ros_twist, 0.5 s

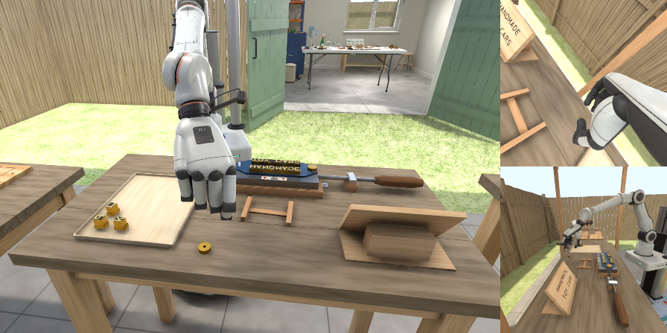R 763 -7 934, 2 0 -100, 99 13 2, 22, tips 23 36 154, 24 97 157, 9 62 105, -14 57 94, -30 56 84. Base. Camera 1246 -39 1294, -86 17 -47, 20 98 -1

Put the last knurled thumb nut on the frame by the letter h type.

twist: {linear: {x: 0.049, y: -0.075, z: -0.080}, angular: {x: 0.01, y: 0.00, z: 0.27}}
gripper: {position: 0.021}
thumb: {thumb_x: 0.000, thumb_y: 0.000, thumb_z: 0.000}
index: {index_x: 0.000, index_y: 0.000, index_z: 0.000}
middle: {middle_x: 0.000, middle_y: 0.000, middle_z: 0.000}
ring: {ring_x: 0.000, ring_y: 0.000, ring_z: 0.000}
little: {little_x: 0.000, little_y: 0.000, little_z: 0.000}
cmd_vel: {linear: {x: 0.000, y: 0.000}, angular: {z: 0.000}}
